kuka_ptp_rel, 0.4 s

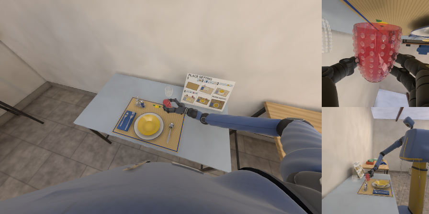R joints 47 46 -99 98 19 11 -37, 719 -10 112, 46 87 -16, -89 46 0, 64, tips 0 -45 176, 15 44 178, -15 39 177. Torso joints 867. Base. Head 4 55. Camera 128 -2 911, 57 5 -82, 7 -100 0

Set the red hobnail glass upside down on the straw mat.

PTP_REL {A1 -0.34, A2 -0.40, A3 -0.08, A4 -0.77, A5 0.02, A6 0.14, A7 -0.67}
GRIP(48.8)
